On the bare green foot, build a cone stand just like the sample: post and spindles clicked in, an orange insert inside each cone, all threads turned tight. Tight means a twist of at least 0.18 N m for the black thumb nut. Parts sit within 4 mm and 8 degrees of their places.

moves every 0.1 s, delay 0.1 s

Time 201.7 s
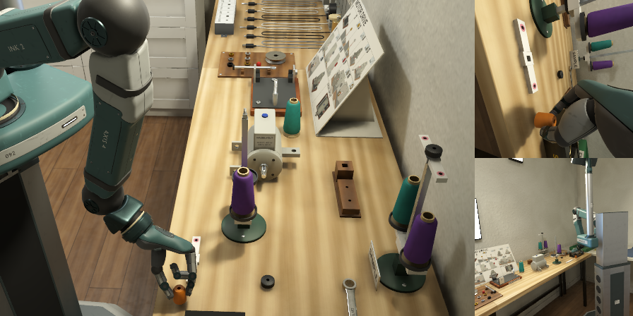C537 R474700415514583446597500524009t515530624i515564626m506544568e457567426

R500489500
Rm500500497
hold
R500500499t500503499i500497499m500501498
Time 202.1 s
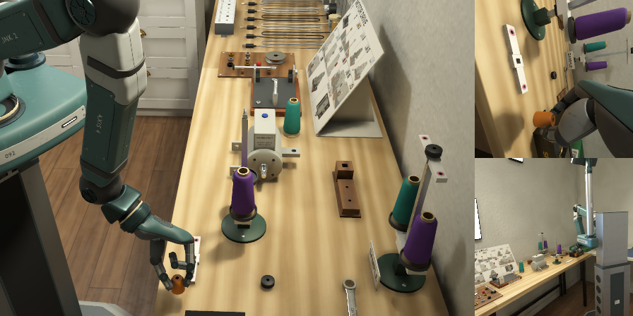C537 R474696415514583446597500524000t516537623i517554623m506544564e456564426

Rt500501500i499500500
Rt499498502i499503503m500500511
hold
Rt499501501i500500501
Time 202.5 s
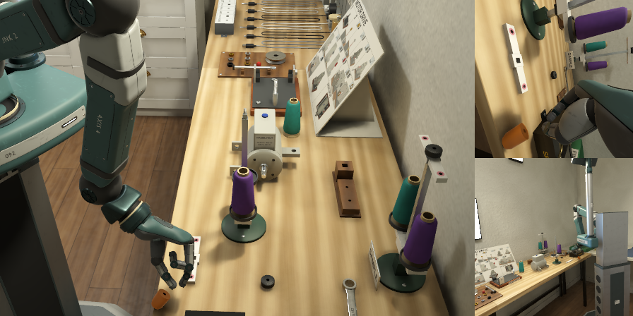C537 R474696415514583446597500524000t516536624i516556625m507543569e456564426

Rt500504501i501495500
Rt500505500i501494500
Rt500505500
Rt500502499i500497499
